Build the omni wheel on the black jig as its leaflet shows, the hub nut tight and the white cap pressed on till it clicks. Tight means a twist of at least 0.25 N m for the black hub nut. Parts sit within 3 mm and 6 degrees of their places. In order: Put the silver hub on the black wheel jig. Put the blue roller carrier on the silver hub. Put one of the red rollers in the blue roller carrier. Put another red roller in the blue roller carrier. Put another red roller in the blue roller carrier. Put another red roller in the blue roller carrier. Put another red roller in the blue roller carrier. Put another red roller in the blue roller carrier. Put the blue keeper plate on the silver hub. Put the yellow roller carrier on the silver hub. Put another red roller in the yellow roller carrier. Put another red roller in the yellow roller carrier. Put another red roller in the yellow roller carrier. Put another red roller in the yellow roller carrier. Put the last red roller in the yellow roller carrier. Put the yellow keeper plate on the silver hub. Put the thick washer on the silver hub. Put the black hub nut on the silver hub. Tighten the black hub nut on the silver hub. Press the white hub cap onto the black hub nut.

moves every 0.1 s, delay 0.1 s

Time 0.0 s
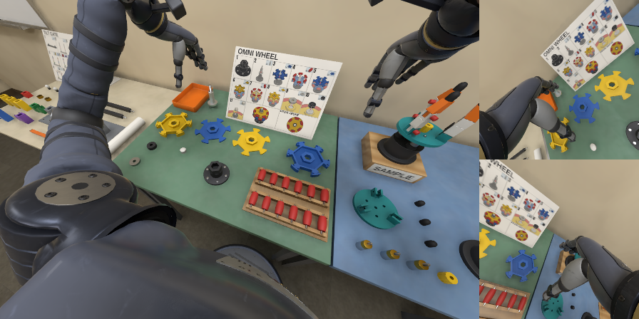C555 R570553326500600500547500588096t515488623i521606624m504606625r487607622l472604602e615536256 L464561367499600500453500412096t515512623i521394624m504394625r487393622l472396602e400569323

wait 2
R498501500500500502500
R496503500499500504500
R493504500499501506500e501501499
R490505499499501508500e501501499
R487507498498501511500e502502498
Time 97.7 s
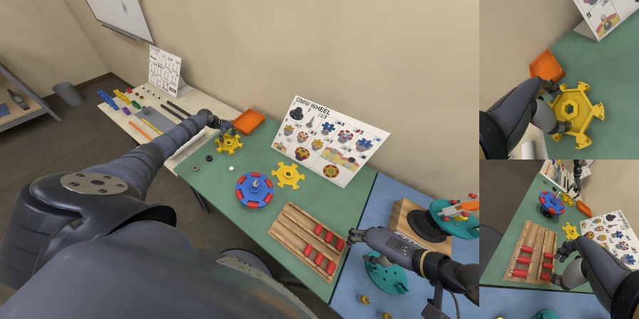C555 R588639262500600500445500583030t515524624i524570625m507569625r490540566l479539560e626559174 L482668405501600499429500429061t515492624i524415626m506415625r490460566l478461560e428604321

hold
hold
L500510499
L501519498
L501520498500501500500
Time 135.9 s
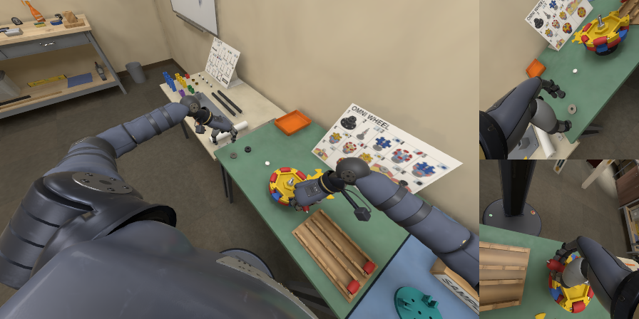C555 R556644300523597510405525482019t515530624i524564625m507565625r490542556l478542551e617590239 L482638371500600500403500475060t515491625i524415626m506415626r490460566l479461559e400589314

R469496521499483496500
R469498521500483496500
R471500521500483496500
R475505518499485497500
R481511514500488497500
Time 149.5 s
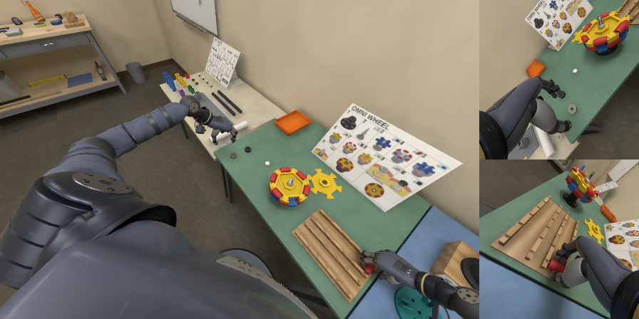C555 R615675252500600500443500582020t515529624i524564625m506564625r490540565l479540558e626571178 L481639371500600500403500475060t515491625i524415626m506415626r490460566l479461559e400589314

R497475503501501500500r500500497l501501498
R486471512503504501500r500500497l501501498
R474472522505507502500r500500497l500500498
R468476527506508503500t502514496r500500497l500500498
R467481529507508503500
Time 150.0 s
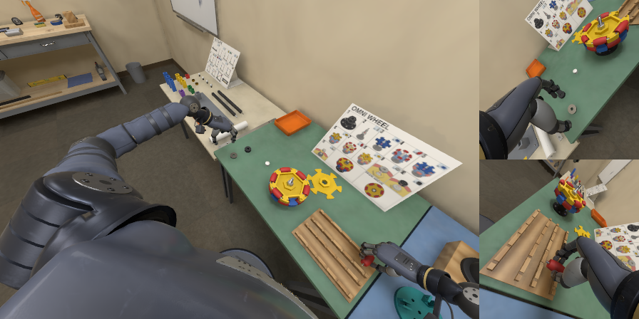C555 R607662259499600506449494586019t515529624i524563625m506563625r490540560l479540555e626565176 L482639371500600500403500475060t515491625i524415626m506415626r490460566l479461559e400589314

R469485526506507502500r500501497l500501498
R473487522505506502500
R475488520505506502500
R472489522506506503500r499501499l500501498e495523502
R470488526506507503500e491534501
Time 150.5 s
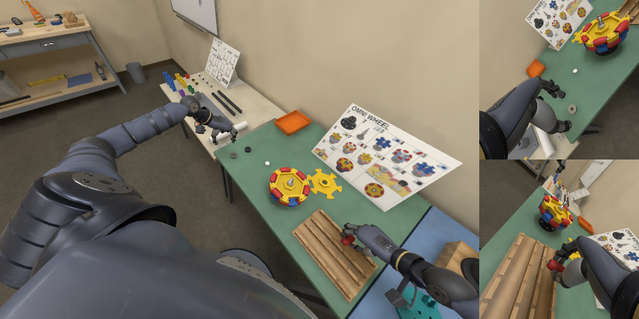C555 R591654272496599517461483590019t515530624i524563625m506563625r491541557l479541552e627569179 L481639371500600500403500475060t515491625i524415626m506415626r490460566l479461559e400589314

R468488528506508502500
R466486530507509502500r500502499
R464486531508509502500
R463487532508509502500
R462489532507509502500
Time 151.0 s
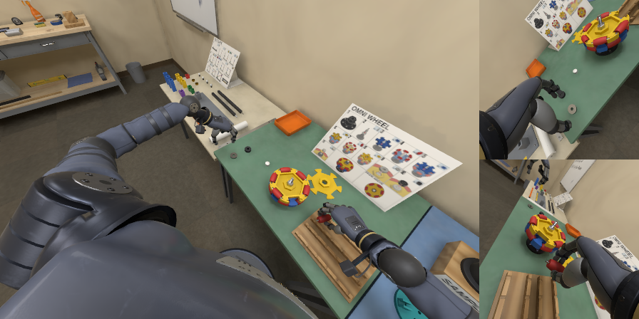C555 R572647289495595530476470592019t515530624i524563625m506563625r490543556l478542551e619593181 L481639371500600500403500475060t515491625i524415626m506415626r490460566l479461559e400589314

R462491532507508502500
R465496529507507502500
R471505524506507502500
R480512516504505501500
R491515506
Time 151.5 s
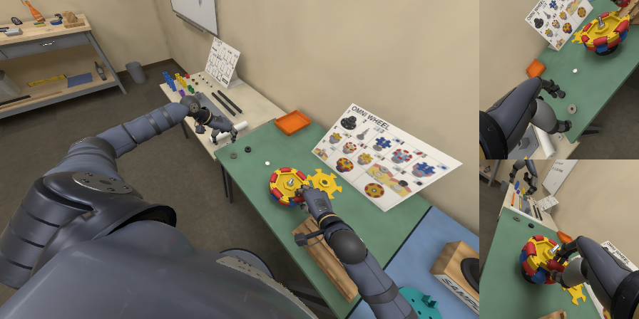C555 R554646305496591541491458590019t515530624i524563625m506563625r490543556l478542551e597620191 L482639371500600500403500475060t515491625i524415626m506415626r490460566l479461559e400589314

R499512500
R501506499
hold
hold
hold
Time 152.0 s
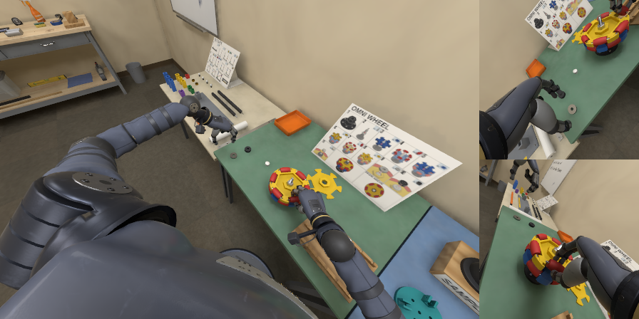C555 R553650306497591542492457590019t515530624i524563625m506563625r490543556l478542551e592623192 L481639371500600500403500475060t515491625i524415626m506415626r490460566l479461559e400589314

R499503501e503499502
R500506501500500501500e502500502
R500508501
R500507500
R500505500
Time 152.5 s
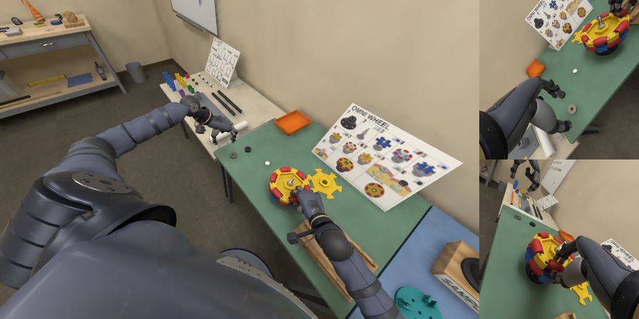C555 R553652307496591542492457590019t515530624i524563625m506563625r490543556l478542551e592623192 L481638371500600500403500475060t515491625i524415626m506415626r490460566l479461559e400589314

hold
hold
R500501500
Rt501510498i499495499m500495499
Rt500503499i500498499m500498499
R500500500t500499500i500501500m500501500
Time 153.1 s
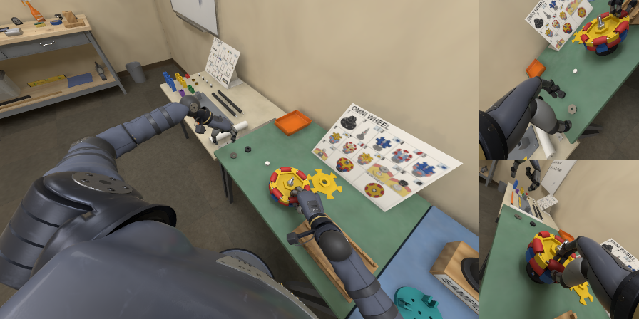C555 R553653307496590543492457590019t515530624i524563625m506563625r490543556l478542551e592623192 L481638371500600500403500475060t515491625i524415626m506415626r490460566l479461559e400589314

Rt500498500i500502500m500502500
R500498500t500497500i500503500m500503500
R500486500499500500500t500496500i500504500m500504500
R503473502497500500500t500497500
R516468508494500499500t500489500i500511500m500511500r500498504l500498504
